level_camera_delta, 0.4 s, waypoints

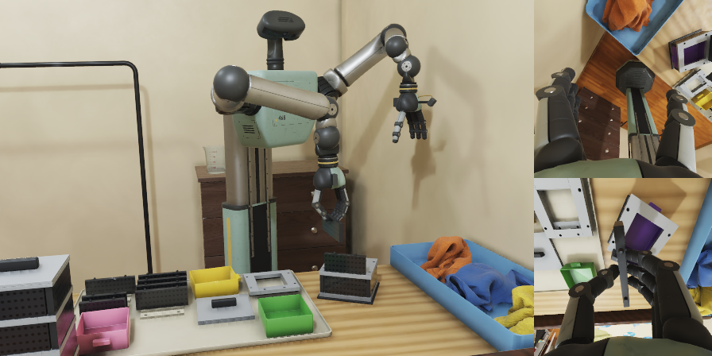R 177 363 1424, 4 100 0, 98 -4 21, 7, tips 0 -13 145, 23 12 147, 0 12 146, -23 12 147. L 476 162 1694, 0 100 0, -72 0 -69, 126, tips 0 76 145, 23 -74 147, 0 -74 147, -23 -74 147. Base. Camera 607, -1 17 99, 100 3 0

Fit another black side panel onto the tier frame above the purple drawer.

R598494515500533499493t500512495i500493497m500495498r500493497 L500500500 B500500500
